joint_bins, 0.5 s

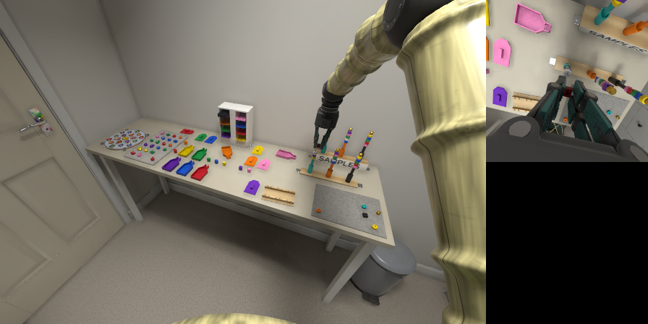R joints 133 -4 -6 77 8 -56 9, 896 -223 1000, 0 0 -100, -24 -97 0, 15. Torso joints 594. Camera 136 12 1455, 78 11 -62, 14 -99 0

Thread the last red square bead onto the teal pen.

119 129 128 115 128 123 129 0 128
